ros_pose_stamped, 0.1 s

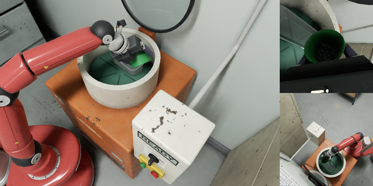R 574 265 868, 56 20 -80, 82 -7 56, 86. Camera 509 -278 1474, 6 53 -85, 99 -11 1
pose: {position: {x: 0.5737, y: 0.2652, z: 0.8684}, orientation: {x: 0.673, y: 0.669, z: 0.285, w: 0.134}}
gripper: {position: 0.0859}

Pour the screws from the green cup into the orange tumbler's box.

pose: {position: {x: 0.5763, y: 0.2680, z: 0.8645}, orientation: {x: 0.625, y: 0.725, z: 0.249, w: 0.150}}
gripper: {position: 0.0760}
